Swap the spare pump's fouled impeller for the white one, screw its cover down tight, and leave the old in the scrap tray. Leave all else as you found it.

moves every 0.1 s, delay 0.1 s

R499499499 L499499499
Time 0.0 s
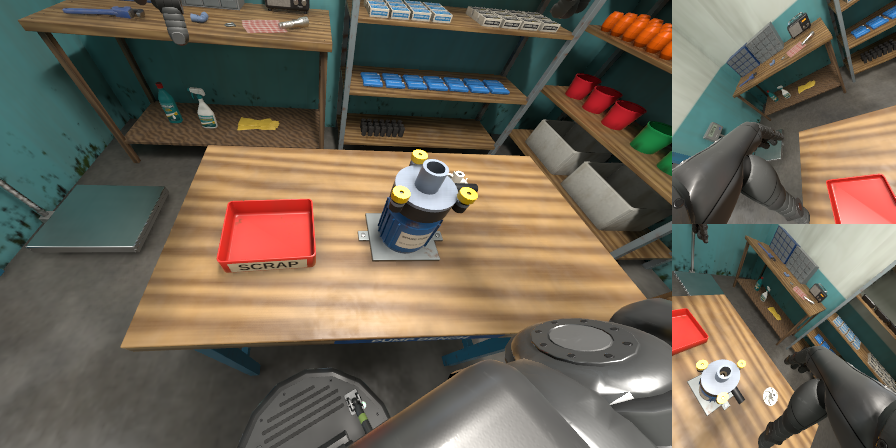C553 R569513323500600500457500590096t515488623i521606624m504606625r487607622l472604602e625518267 L461520329500600500544500410096t515512623i521394624m504394625r487393622l472396602e417500255

B498499495
B494495483
B489490466
B483485450
B478481438
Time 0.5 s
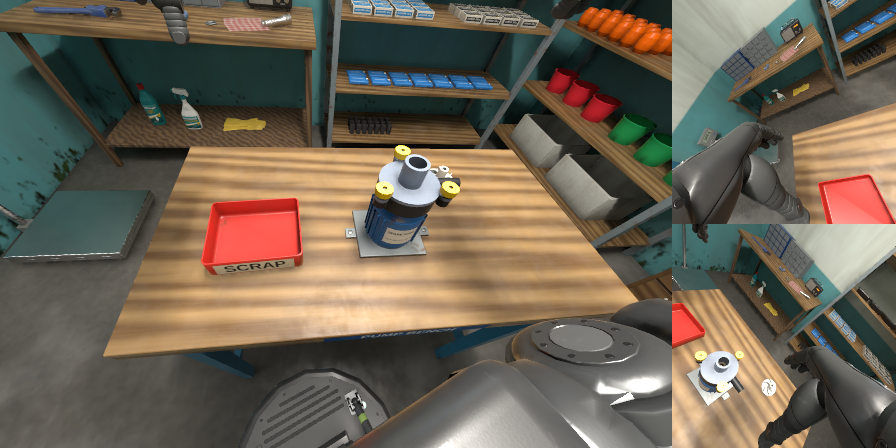C553 R570513322500600500457501590096t515488623i521606624m504606625r487607622l472604602e624518270 L462521329500600500544500410096t515512623i521394624m504394625r487393622l472396602e417500253

B475479431
B475479428
B476481431
L495500499 B479483438
B483486450
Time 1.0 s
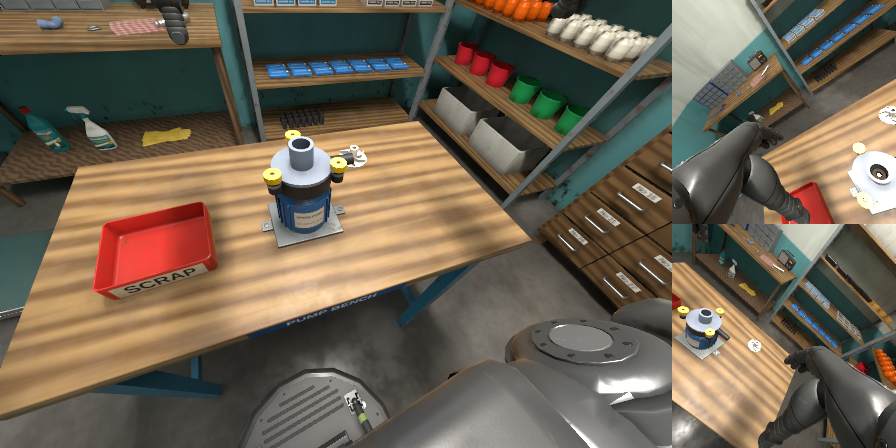C553 R569513323500600500457500590096t515488623i521606624m504606625r487607622l472604602e622518271 L461520329500600500544500410096t515512623i521394624m504394625r487393622l472396602e414500253

B488490465
B494495483
hold
hold
hold
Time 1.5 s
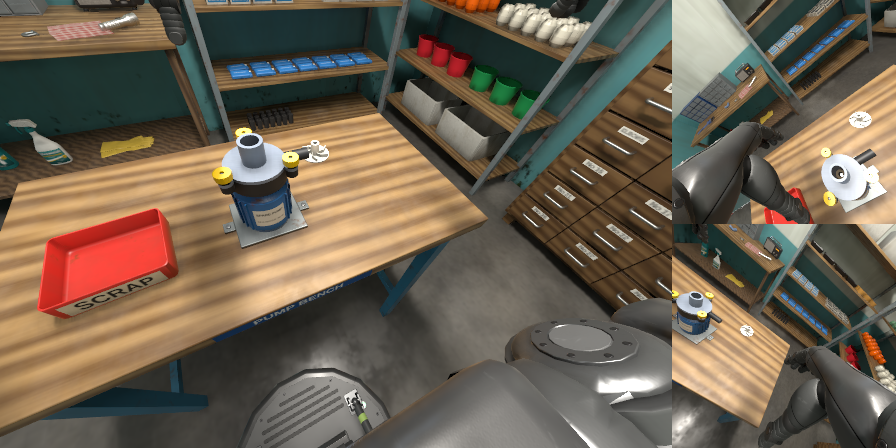C553 R569513322500600500457500590096t515488623i521606624m504606625r487607622l472604602e625518267 L461520329500600500544500410096t515512623i521394624m504394625r487393622l472396602e417500255

hold
hold
hold
hold
hold
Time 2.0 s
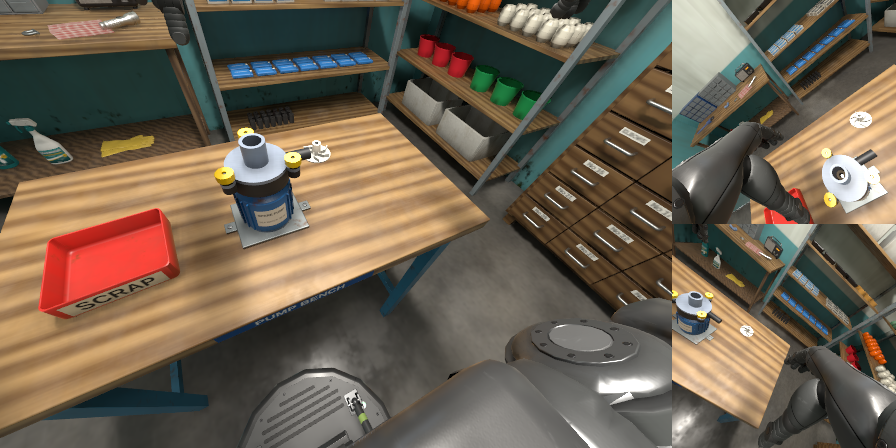C553 R569513323500600500457500590096t515488623i521606624m504606625r487607622l472604602e625518268 L461520329500600500544500410096t515512623i521394624m504394625r487393622l472396602e417500255

hold
hold
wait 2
Li501500500r500513502l500503502
Li502500500m501500500r500546492l502524507
Li502500500m502500500r502561468l506556494
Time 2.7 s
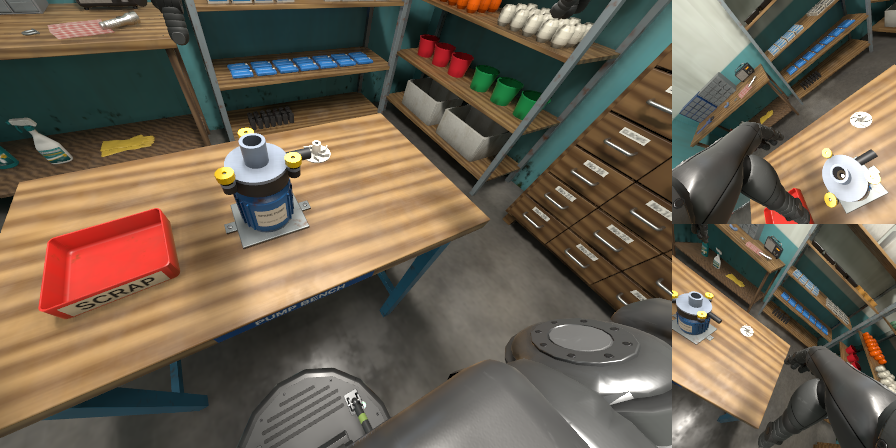C553 R569513323500600500457500590096t515488623i521606624m504606625r487607622l472604602e625518268 L461520329500600500544500410096t515512623i522395624m504394625r487413623l472403606e418500255

Lr503549450l507560465
Lr502520455l504537454
Ll501509465
Lr500500492
Lr500500498
